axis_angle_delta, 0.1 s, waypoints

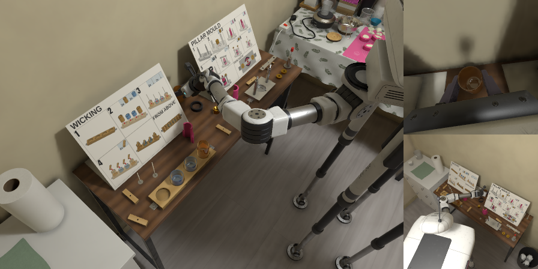R 910 -97 56, 71 -20 -67, -28 -96 -1, 49. Base. Camera 528 782 961, 18 -58 -79, -96 -30 0

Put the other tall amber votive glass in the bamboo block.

position: -0.2 -0.1 0.8; gripper: 4.0
base: 0.0 0.0 0.0
